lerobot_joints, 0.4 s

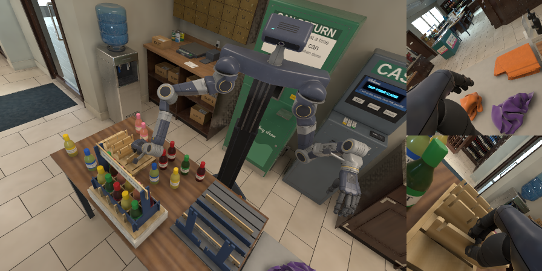R joints 62 67 -125 59 41 -87 131, 358 -575 74, -22 -23 -95, -28 -91 29, 0, tips 15 39 125, 23 54 125, 6 54 125, -10 43 56, -22 42 51. L joints 80 32 -37 118 46 -91 -14, 424 409 347, 24 1 -97, -97 -4 -24, 96, tips 15 12 123, 21 -106 124, 4 -106 125, -13 -107 122, -28 -104 102. Torso joints 787. Base. Camera 1028 -67 1013, -72 -14 -67, -33 93 15
{"right_j1.pos": 62.0, "right_j2.pos": 66.7, "right_j3.pos": -125.5, "right_j4.pos": 59.4, "right_j5.pos": 41.2, "right_j6.pos": -86.6, "right_j7.pos": 130.7, "right_grip.pos": 0, "right_thumb_x.pos": 14.7, "right_thumb_y.pos": 38.9, "right_thumb_z.pos": 124.9, "right_index_x.pos": 23.1, "right_index_y.pos": 54.2, "right_index_z.pos": 125.2, "right_middle_x.pos": 6.0, "right_middle_y.pos": 54.2, "right_middle_z.pos": 125.1, "right_ring_x.pos": -10.1, "right_ring_y.pos": 43.4, "right_ring_z.pos": 55.6, "right_little_x.pos": -21.8, "right_little_y.pos": 41.6, "right_little_z.pos": 50.7, "left_j1.pos": 80.3, "left_j2.pos": 31.5, "left_j3.pos": -37.1, "left_j4.pos": 117.5, "left_j5.pos": 46.3, "left_j6.pos": -90.8, "left_j7.pos": -14.1, "left_grip.pos": 100, "left_thumb_x.pos": 15.0, "left_thumb_y.pos": 12.0, "left_thumb_z.pos": 123.1, "left_index_x.pos": 21.1, "left_index_y.pos": -105.7, "left_index_z.pos": 124.2, "left_middle_x.pos": 4.0, "left_middle_y.pos": -106.2, "left_middle_z.pos": 125.3, "left_ring_x.pos": -12.5, "left_ring_y.pos": -106.9, "left_ring_z.pos": 121.5, "left_little_x.pos": -28.1, "left_little_y.pos": -104.4, "left_little_z.pos": 102.2, "t1.pos": 786.5, "forward.pos": 0.0, "left.pos": 0.0, "turn_left.pos": 0.0}

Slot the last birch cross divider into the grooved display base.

{"right_j1.pos": 65.2, "right_j2.pos": 67.9, "right_j3.pos": -123.2, "right_j4.pos": 59.9, "right_j5.pos": 43.5, "right_j6.pos": -83.2, "right_j7.pos": 126.4, "right_grip.pos": 0, "right_thumb_x.pos": 16.2, "right_thumb_y.pos": 54.0, "right_thumb_z.pos": 119.2, "right_index_x.pos": 21.2, "right_index_y.pos": 45.5, "right_index_z.pos": 121.4, "right_middle_x.pos": 5.5, "right_middle_y.pos": 47.8, "right_middle_z.pos": 122.0, "right_ring_x.pos": -10.4, "right_ring_y.pos": 42.8, "right_ring_z.pos": 55.7, "right_little_x.pos": -21.4, "right_little_y.pos": 41.6, "right_little_z.pos": 50.7, "left_j1.pos": 80.3, "left_j2.pos": 31.5, "left_j3.pos": -37.1, "left_j4.pos": 117.5, "left_j5.pos": 46.3, "left_j6.pos": -90.8, "left_j7.pos": -14.1, "left_grip.pos": 100, "left_thumb_x.pos": 15.0, "left_thumb_y.pos": 12.0, "left_thumb_z.pos": 123.1, "left_index_x.pos": 21.1, "left_index_y.pos": -105.6, "left_index_z.pos": 124.2, "left_middle_x.pos": 4.0, "left_middle_y.pos": -106.2, "left_middle_z.pos": 125.3, "left_ring_x.pos": -12.6, "left_ring_y.pos": -106.9, "left_ring_z.pos": 121.5, "left_little_x.pos": -28.2, "left_little_y.pos": -104.4, "left_little_z.pos": 102.2, "t1.pos": 786.5, "forward.pos": 0.0, "left.pos": 0.0, "turn_left.pos": 0.0}
